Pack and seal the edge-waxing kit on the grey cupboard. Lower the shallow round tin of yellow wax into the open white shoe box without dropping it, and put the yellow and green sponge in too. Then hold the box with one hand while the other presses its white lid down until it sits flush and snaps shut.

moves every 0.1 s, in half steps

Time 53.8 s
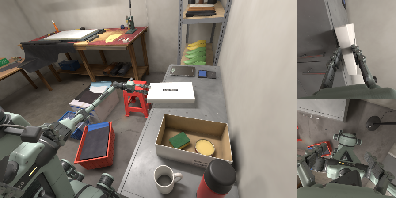C540 R421581286500600500470500405116e373544221 L482649454597518486518402497034e356669417

L500482500
hold
hold
L499482497e503500502
L501460494e507490509
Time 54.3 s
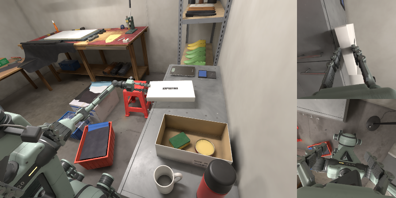C540 R422581286500600500470500405116e373545221 L482646453597518486517402498034e357668418

L503438490e509474517
L504422489501502498500e511466520
L503414488e513462521
L503416483498502499500e517464519
L507422469499504497500e518468517
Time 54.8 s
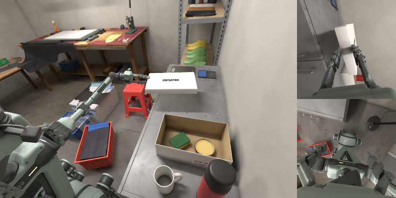C540 R421581286500600500470500405116e373544221 L483625450597518485518402497034e360659424

L508430454501504498500e515474514
L512450435501504498500
L515470423499504497500
L516488417498506499500
L516496414500506500500e499496502
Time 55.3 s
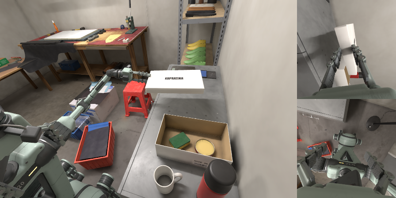C540 R421581286500600500470500405116e373544221 L486613432597518481517402497034e361653426

L517498412501506498500e503496502
L517500412500506500500e505492503
L516500414498506499500e507488504
L516500414498506499500e510486506
L516500414500506500500e517486507
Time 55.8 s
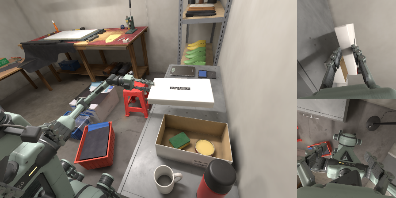C540 R421581286500600500470500405116e373545221 L491613408596517477517402496034e362651427

L516500414500506500500e521482508
L517500415500506500500e523482509
L517500415e530480508
L516500414500506500500e534478509
L516500414e540476507
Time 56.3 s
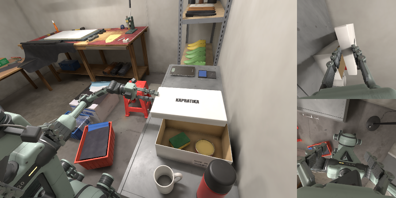C540 R421581286500600500470500405116e373545221 L496613384595518473517402495034e370645430

L516500414500506500500e548474505
L516500414503506499500
L511502418510504503500
L509504426516502509500
L504512449516502509500
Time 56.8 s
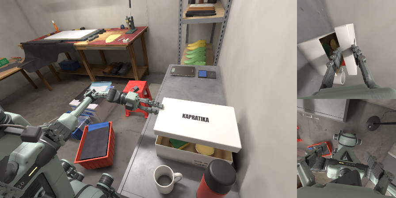C540 R421581286500600500470500405116e373545221 L500614361593523471520403487034e386635431

L503518472509502505500
L500512488504502500500
hold
L500500500500500500500
hold
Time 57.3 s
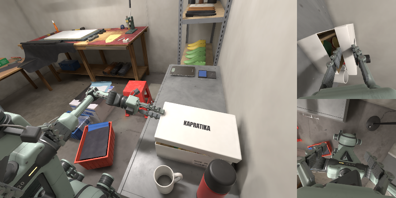C540 R421581286500600500470500405116e373545221 L500616357592527472523404482034e389632431

L500502500
L498512499
L498522499
L500526500
L499526502
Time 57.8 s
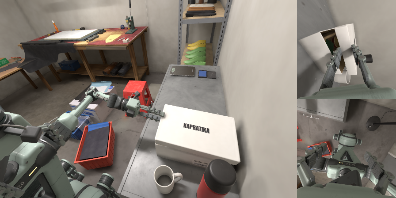C540 R421581286500600500470500405116e373545221 L500621357592527472523404482034e387633431

L498518508
L495508513
L494502515
L495500513e489512498
L497500510497500501500e495510497
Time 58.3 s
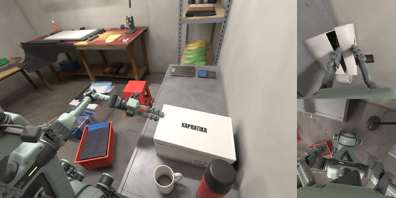C540 R421581286500600500470500405116e373544221 L499623360592527471523404482034e383636431

L499504506495498501500e493508500
L499508506492498502500
L498510508491498504500
L498512508492498502500
L499512506493498500500
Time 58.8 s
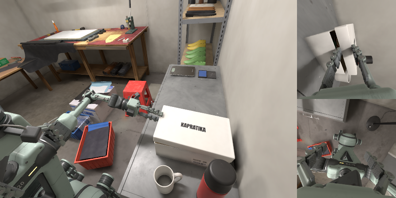C540 R421581286500600500470500405116e373544221 L498626362592527470525404490034e380638431

L498512503497498498500
L498514503499498495500
L498516503499500495500
L496516502499500495500
L496516502499500495500
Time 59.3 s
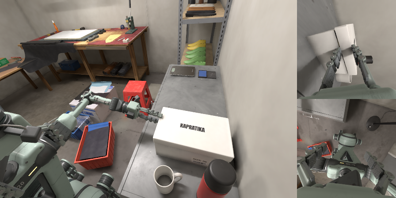C540 R421581286500600500470500405116e373544221 L497630362593522470520402492034e376640431

L498516503499500495500
L499518502498500496500
L498522503498500496500
L498518503
L497516501
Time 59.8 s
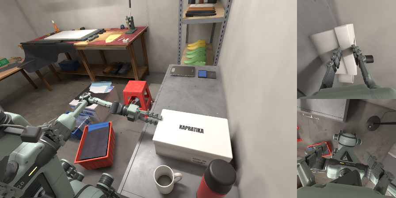C540 R421581286500600500470500405116e373544221 L497634363593518469517402493034e373643430

L500516500498500499500
L500516500498500499515
L500508500
hold
L500500500
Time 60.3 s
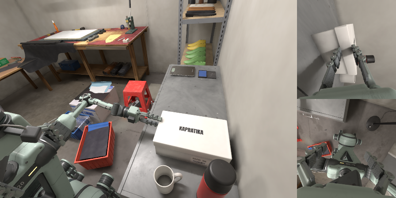C540 R421581286500600500470500405116e373544221 L497637363594517469516402494035e372644430

hold
hold
hold
hold
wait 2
R510510506500496496500 L485496505502500501509
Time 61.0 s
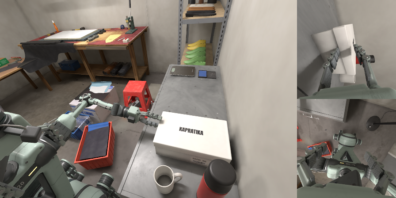C540 R422581286500600500470500405116e373544221 L497637363594517469516402494049e372644430

R520520514501494491496 L472490509503500502510e474504496
R532534524501490487500 L475476506506500510500
R546544529501486482493 L486460501511500520500
R554554534503482479500e518506506 L494452494517502526500
R557558538503480476494e517506507 L499452490518502529500
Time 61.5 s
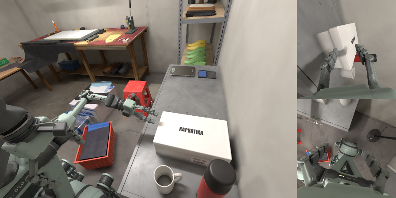C540 R433593294516599502483505402108e376546223 L492628364589535471532407484059e373638431

R558556539501480475500e520506509 L507456488518500529500
R559556537503482476500e521508508 L518464485518500529500
R559558537504482474497e521510508 L529476482518500529500
R558558539504480474494e523510509 L535486479518500529500
R558556539503480476500e525510512 L544494477519500530500
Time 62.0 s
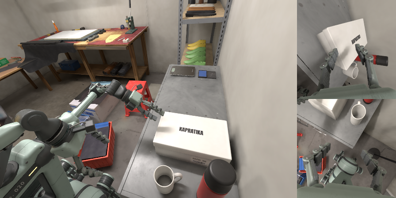C540 R449608305537593509503508400100e383548226 L498621359575563479556423469059e400624428

R558556539503480476497e526512515 L549498476519500527500
R558558539504480474500e525512517 L549502476519500527500
R557558538504480474500 L550502478518500529500
R557556538503482476497 L549502476518500529500
R557556541503482476494 L549502476519500527500
